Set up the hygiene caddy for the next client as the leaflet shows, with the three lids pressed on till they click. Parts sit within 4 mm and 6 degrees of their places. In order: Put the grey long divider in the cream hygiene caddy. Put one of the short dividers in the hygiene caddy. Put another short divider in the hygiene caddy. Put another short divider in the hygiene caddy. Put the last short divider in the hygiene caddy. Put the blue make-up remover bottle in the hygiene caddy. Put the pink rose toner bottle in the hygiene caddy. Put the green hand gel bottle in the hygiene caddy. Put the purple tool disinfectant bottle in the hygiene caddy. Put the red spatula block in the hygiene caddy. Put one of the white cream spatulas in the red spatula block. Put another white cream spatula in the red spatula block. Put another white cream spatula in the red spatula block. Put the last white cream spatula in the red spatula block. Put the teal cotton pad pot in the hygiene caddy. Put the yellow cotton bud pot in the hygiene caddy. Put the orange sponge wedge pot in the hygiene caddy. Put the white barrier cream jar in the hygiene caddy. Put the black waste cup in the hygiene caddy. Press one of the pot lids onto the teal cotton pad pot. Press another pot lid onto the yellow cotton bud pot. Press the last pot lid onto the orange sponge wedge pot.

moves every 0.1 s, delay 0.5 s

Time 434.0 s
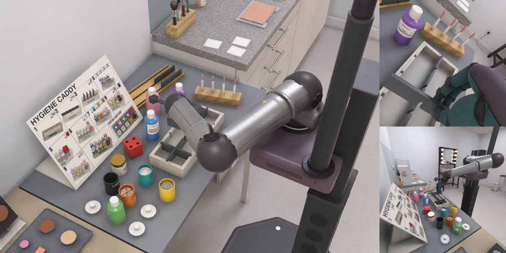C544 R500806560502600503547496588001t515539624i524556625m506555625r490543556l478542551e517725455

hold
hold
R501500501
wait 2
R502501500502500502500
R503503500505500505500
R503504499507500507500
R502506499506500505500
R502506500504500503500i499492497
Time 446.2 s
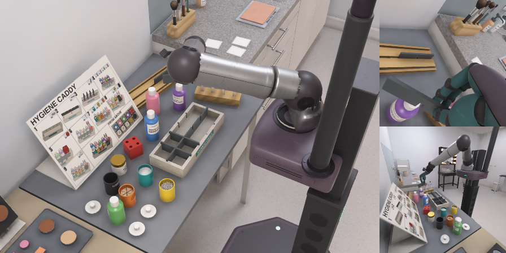C544 R498788611499600503494497600001t515539625i524554626m506555625r490543556l478542551e499697501

R514532455500522500500
R511533465500519499500
R507531478500514499500
R504525488500509499500
R503516495499505500500
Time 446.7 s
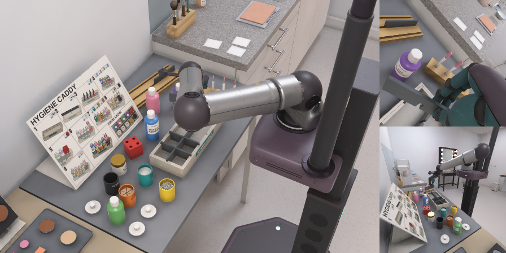C544 R505796585500600503527497596001t515539625i524554626m506555625r490543556l478542551e505716472

hold
R502502500
hold
R501499500500500500500i498491496
hold
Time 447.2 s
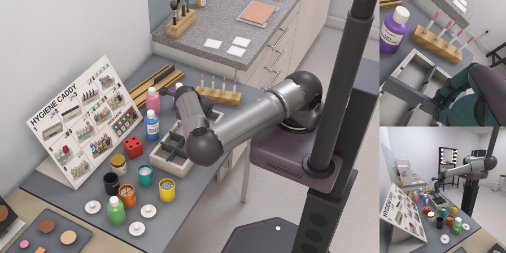C544 R508808573502600503548496588001t514539625i524554626m506555625r490543556l478542551e510728464

hold
R502501500502501502500
R503503500506503505500e509513490
R503505499508504507500
R503506500507504506500
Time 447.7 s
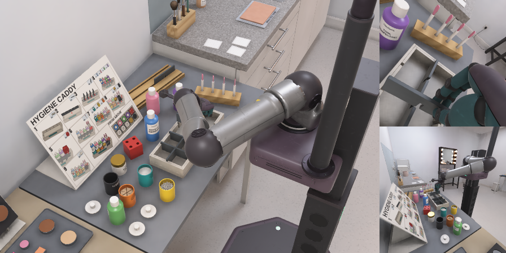C544 R508809573502600502549497587001t514539625i524554626m506555625r490543556l478542551e510728464

R502507500
R501507501
R501507500
R501507500
R502507500
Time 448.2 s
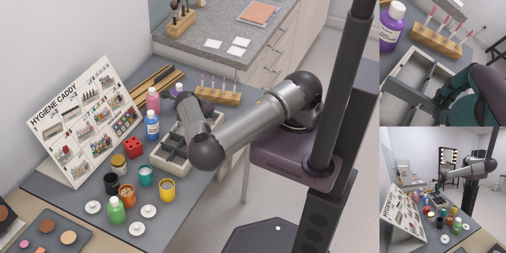C544 R508810573497600509552494585001t514539625i524554626m506555625r490543556l478542551e513732461

R503506500
R503504499
R502502500499500498500
R501502501498500496500
R500503502498500495500
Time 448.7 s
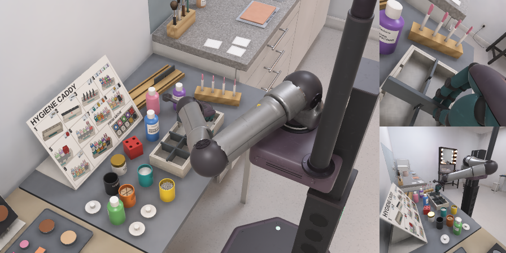C544 R508814573495599511553494584001t514539625i524554626m506555625r490543556l478542551e513734461

R499505502498500496500
R500506501
R500506501
R500506501e501507500
R500506501
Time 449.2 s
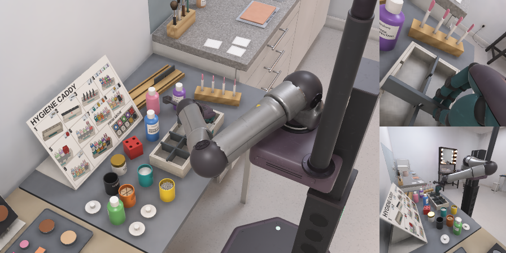C544 R509815573498600509553493584001t514539625i524554626m506555625r490543556l478542551e512735462

R501507500
R501506500
R501506500
R501505500
R501505500
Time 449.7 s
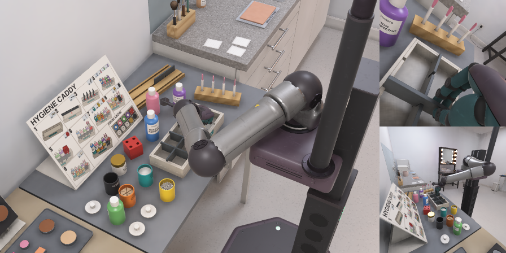C544 R508818573501600508553493584001t514539625i524554626m506555625r490543556l478542551e512737463

R501505500
hold
R501502501
hold
hold
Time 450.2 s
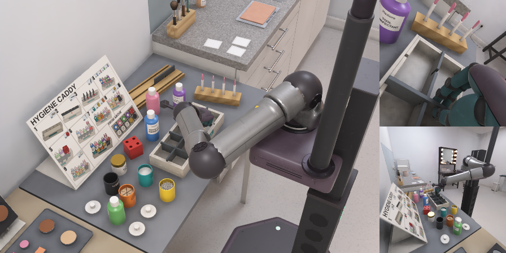C544 R508821573501600508553493584001t514539625i524554626m506555625r490543556l478542551e512739463

Rt502515495i498490496
hold
R501501500t501507498i499495498m500497498
R501500500t500501500i499500500m500500501
Rt500498500i500502500m500502500
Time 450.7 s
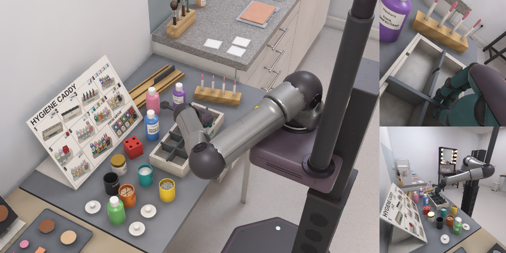C544 R508822573500600508553493584001t514539625i524554626m506555625r490543556l478542551e512739464

R501499500t500496500i500504500m500504500
R501493500t500494499i500507499m500506499r500499502l500499501
R501484500500499500500t501495500i500506500m500504500r500496504l501497503
R500472505499495500500t501498500i500503500r500499505l501498505e498483498
R497462513499489500500r500499503l500499503e493473504
R493458526499484500500r500501504l500500502
R489460537499479500500l500500502
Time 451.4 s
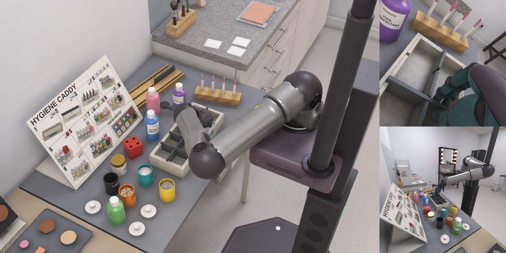C544 R508821573501600508553493584010t514534625i524559625m506560625r490543556l478541551e512739464

R485464548499477500500r500501503
R482468555500476500500r500500502l501500502e472448557
R480472560500476500500e475449567
R480476564500475500500r500499501l500500502e480453573
R480480566500475500500r500499501e485462578
